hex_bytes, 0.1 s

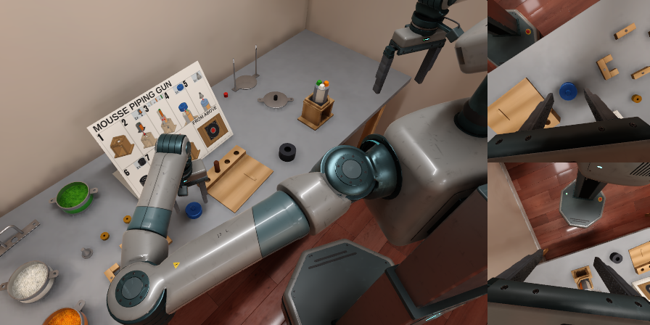R 433 590 737, 0 100 0, -96 0 -29, 128. L -187 829 485, 0 100 0, -92 0 -39, 77. Base. Camera 888, -2 79 61, 100 3 0

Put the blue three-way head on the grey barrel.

8008008008008008000007FA7F786380080080065D800800800
